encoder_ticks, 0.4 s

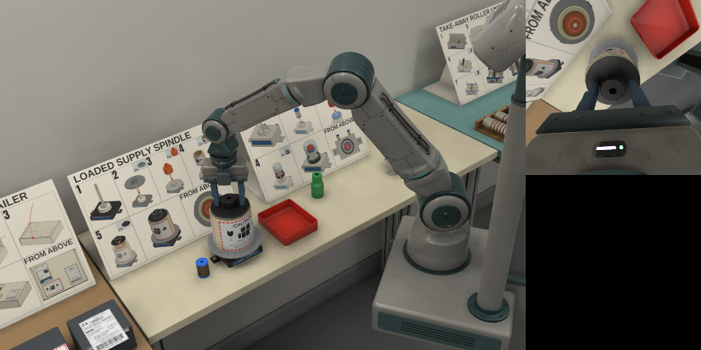R joints -17 29 -14 93 9 58 -109, 588 66 173, 0 1 -100, -95 -32 0, 55. Torso joints 545. Base. Camera -48 1205 1133, 35 -75 -56, -92 -37 -8
1853,2382,1887,3110,2150,2712,813,55,545,0,0,2048

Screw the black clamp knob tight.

1924,2378,1985,3107,2092,2710,358,55,544,0,0,2048
